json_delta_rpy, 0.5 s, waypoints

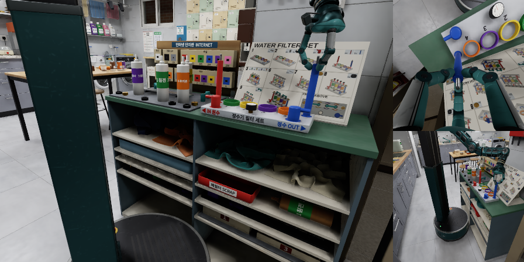R 557 -131 949, 0 0 -100, 39 92 0, 16, tips 0 -18 151, 14 8 151, -14 8 151. Base. Camera -57 -603 983, 39 85 -35, 91 -41 2

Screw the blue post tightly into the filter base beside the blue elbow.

{"arm": {"position": {"x": -0.5, "y": 0.0, "z": 0.5}, "rotation": {"roll": 0.1, "pitch": 0.0, "yaw": 16.5}, "grip": 0.16, "thumb": {"thumb_x": 0.0, "thumb_y": -3.0, "thumb_z": 0.2}, "index": {"index_x": 2.6, "index_y": 1.4, "index_z": 0.2}, "middle": {"middle_x": -3.3, "middle_y": 1.8, "middle_z": 0.3}}, "base": {"forward": 0.1, "left": 0.0, "turn_left": 0.0}}
